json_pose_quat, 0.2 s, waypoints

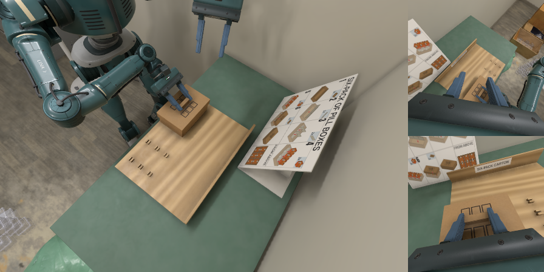R 470 23 102, 79 13 -60, 16 -99 1, 49. L 539 54 375, 37 -52 -77, -81 -58 0, 48. Camera 807 -271 739, -26 35 -90, 70 71 8
{"right": {"position": [0.470, 0.023, 0.102], "rotation": [0.033, -0.891, -0.075, -0.447], "gripper": 0.049}, "left": {"position": [0.539, 0.054, 0.375], "rotation": [0.157, 0.836, -0.431, 0.303], "gripper": 0.048}}

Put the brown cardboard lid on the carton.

{"right": {"position": [0.470, 0.023, 0.094], "gripper": 0.040}}
